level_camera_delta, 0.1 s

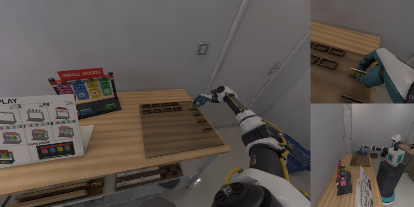R 335 483 612, -51 86 -1, -15 -8 99, 11, tips 15 34 124, 24 59 126, 6 60 125, -10 40 66, -22 39 60. Base. Head -31 33. Camera 539, 4 62 78, 100 -6 0

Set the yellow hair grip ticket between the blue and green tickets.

R500500500500500500493t500504500i500495500m500496500r500500499l500500500 B500500500
